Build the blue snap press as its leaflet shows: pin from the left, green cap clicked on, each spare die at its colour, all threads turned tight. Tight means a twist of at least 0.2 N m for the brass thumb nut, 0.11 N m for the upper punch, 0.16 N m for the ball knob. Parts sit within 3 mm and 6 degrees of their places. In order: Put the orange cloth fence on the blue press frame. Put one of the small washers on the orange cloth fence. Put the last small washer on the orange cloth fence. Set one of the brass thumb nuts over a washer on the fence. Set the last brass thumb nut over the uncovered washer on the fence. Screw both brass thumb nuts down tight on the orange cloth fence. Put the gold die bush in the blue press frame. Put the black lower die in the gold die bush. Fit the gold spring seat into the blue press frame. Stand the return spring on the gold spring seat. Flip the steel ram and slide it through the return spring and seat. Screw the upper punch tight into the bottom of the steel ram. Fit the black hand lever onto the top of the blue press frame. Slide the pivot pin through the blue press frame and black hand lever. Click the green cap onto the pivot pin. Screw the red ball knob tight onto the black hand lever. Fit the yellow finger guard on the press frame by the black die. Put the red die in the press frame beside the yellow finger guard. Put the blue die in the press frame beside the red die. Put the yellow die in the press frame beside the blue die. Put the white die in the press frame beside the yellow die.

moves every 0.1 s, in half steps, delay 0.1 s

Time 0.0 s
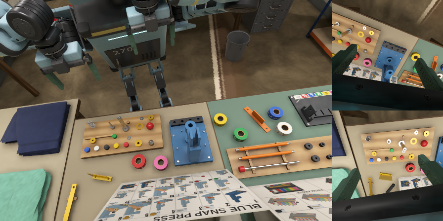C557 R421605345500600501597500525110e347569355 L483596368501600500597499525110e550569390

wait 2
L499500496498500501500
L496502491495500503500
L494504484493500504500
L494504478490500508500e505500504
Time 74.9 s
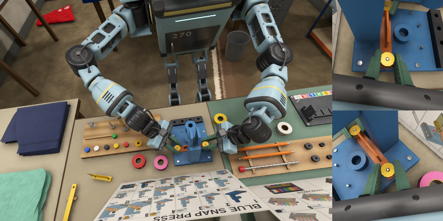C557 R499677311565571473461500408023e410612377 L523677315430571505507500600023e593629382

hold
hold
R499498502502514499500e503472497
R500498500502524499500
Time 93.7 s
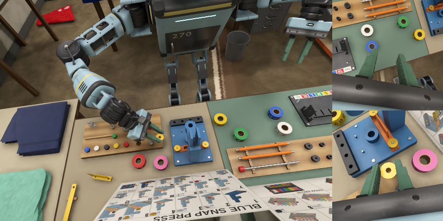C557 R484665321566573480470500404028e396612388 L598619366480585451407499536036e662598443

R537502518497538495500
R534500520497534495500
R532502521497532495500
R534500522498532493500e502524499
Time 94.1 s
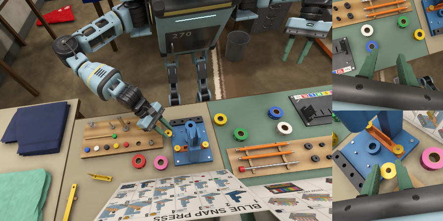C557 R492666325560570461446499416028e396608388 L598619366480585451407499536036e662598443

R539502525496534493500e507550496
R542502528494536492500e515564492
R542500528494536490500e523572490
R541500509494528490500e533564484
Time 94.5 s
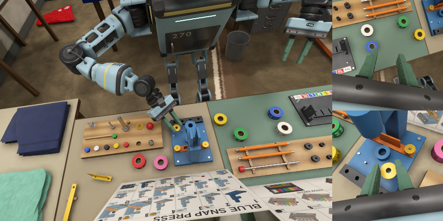C557 R500666331551566445427500432028e399621387 L598619366480585451407499536036e662598443

R538504483495516495500e537542479
R524506480499506498500
hold
R500500500
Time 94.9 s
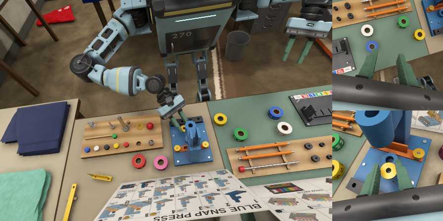C557 R506667329549563440422501438028e405627384 L598619366480585451407499536036e662598443

hold
R501500498
R512502480500502500500
R525504461
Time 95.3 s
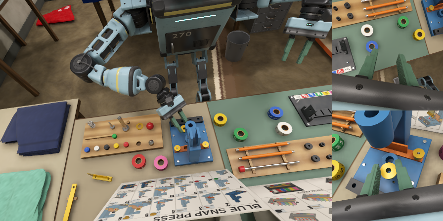C557 R507667327549563440421501438028e406627383 L598619366480585451407499536036e662598443

R529510462
R519516474
R509518488
R501512496
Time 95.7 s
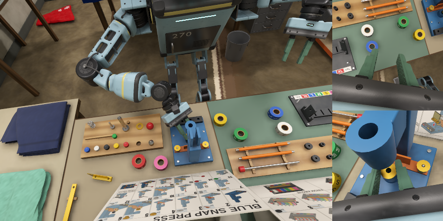C557 R511670321548563440421501438028e411629379 L598619366480585451407499536036e662598443

R500508500
R500508500
R500506500
hold
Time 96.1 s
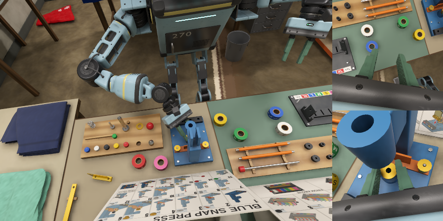C557 R511672321548563440421501438028e412630380 L598619366480585451407499536036e662598443

R500500500
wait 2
R500508500
R500516500
R500514500
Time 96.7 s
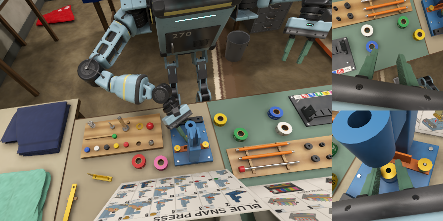C557 R511674321548563440421501438028e412631380 L598619366480585451407499536036e662598443

R500506500502500501514
hold
hold
hold
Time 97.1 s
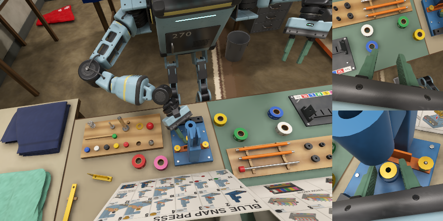C557 R511674321548564440421502438042e412632380 L598619366480585451407499536036e662598443

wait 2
R484494522e481490509
R460484539500500500492e456482525
R431468525499496502500e436466538
R411456499499490502500e427446547
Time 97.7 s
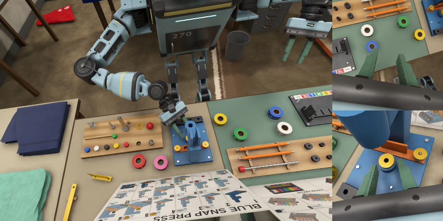C557 R503671326549564440422501438034e404627385 L598619366480585451407499536036e662598443

R403450474502484501500
R403448459502482501500
R404452457502482501500
R405460462502482501500
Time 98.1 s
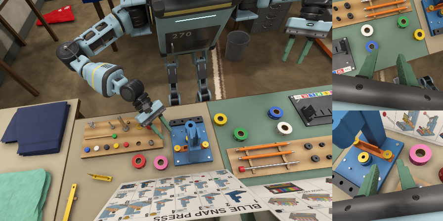C557 R482660319555565448430501428034e391615395 L598619366480585451407499536036e662598443

R401468467499482502500
R397478474499480502500
R393490483502478501500
R387502490500478500500
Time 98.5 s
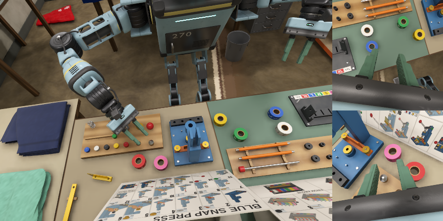C557 R460655313562565456441501419034e385613403 L598619366480585451407499536036e662598443

R385512498500480500500
R384522506500480500500
R387530511500482500500
R389536513500484500500
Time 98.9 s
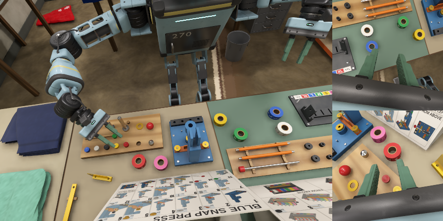C557 R434659314568565466454502411034e382615408 L598619366480585451407499536036e662598443

R416544510500488500500
R455552506498492499500e504510495
R485542502
R498518499
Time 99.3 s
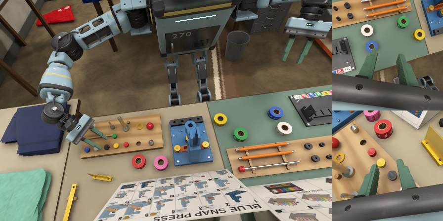C557 R422668315571564469460501409034e382617408 L598619366480585451407499536036e662598443

R500504500
hold
hold
R500512500
R500528500502500501500
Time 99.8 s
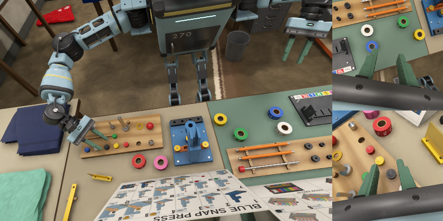C557 R422669315570564469459501409034e383618408 L598619366480585451407499536036e662598443

R500536500
R499534498
R500526500
hold
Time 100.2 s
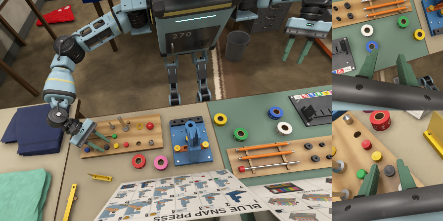C557 R422676315570564470459502409034e384621406 L598619366480585451407499536036e662598443

hold
R498500499500500500477
hold
hold
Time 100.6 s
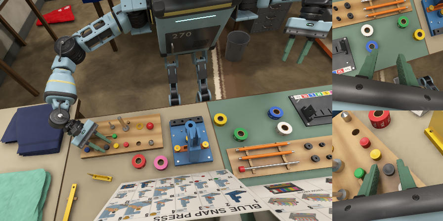C557 R422677315570564470459502409024e384621406 L598619366480585451407499536036e662598443

hold
hold
hold
R500472500
R504442499
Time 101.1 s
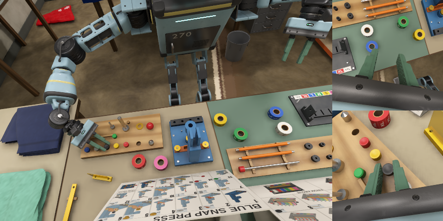C557 R422675315570564470459502409020e383620407 L598619366480585451407499536036e662598443

R528420505499504502500
R555416513500510500500
R580430518500514500500
R600448521500516500500
